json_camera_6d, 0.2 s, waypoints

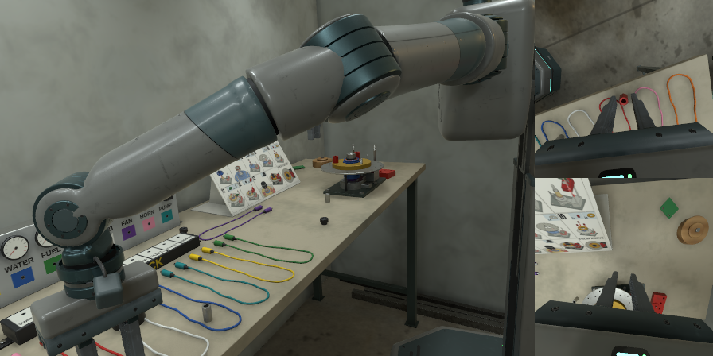R 183 -165 1466, 9 97 24, 72 -23 65, 28. L -181 283 471, 9 97 24, -72 23 -65, 35. Base. Camera 394, -9 -97 -24
{"right": {"position": [0.183, -0.165, 1.466], "rotation": [-0.683, -0.115, 0.721, 0.724, -0.234, 0.648], "gripper": 0.028}, "left": {"position": [-0.181, 0.283, 0.471], "rotation": [0.686, 0.114, -0.718, -0.721, 0.233, -0.652], "gripper": 0.035}, "base": [0.000, 0.000, 0.000]}

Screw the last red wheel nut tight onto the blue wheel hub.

{"right": {"position": [0.183, -0.165, 1.466], "rotation": [-0.683, -0.115, 0.722, 0.725, -0.233, 0.649], "gripper": 0.028}, "left": {"position": [-0.182, 0.282, 0.472], "rotation": [0.680, 0.115, -0.724, -0.727, 0.233, -0.646], "gripper": 0.000}, "base": [0.000, 0.000, 0.000]}
